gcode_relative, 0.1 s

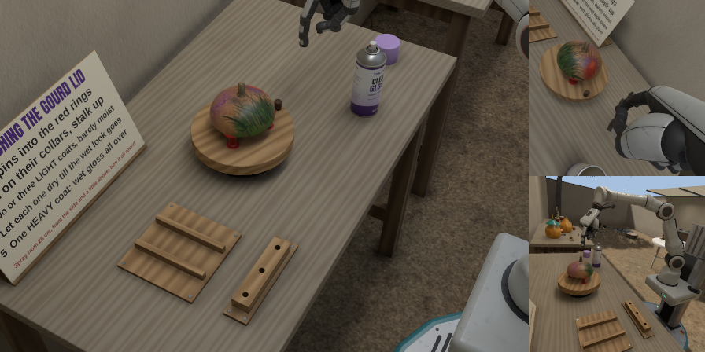R 617 -248 1019, -24 -8 -97, 91 32 -26, 0, tips 46 111 134, 41 156 172, 8 57 91, -14 53 84, -31 53 77. Base. Camera 167 902 1920, 33 -58 -74, -87 -49 0

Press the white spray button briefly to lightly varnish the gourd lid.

G91 G1 X-19.5 Y-10.6 Z8.9
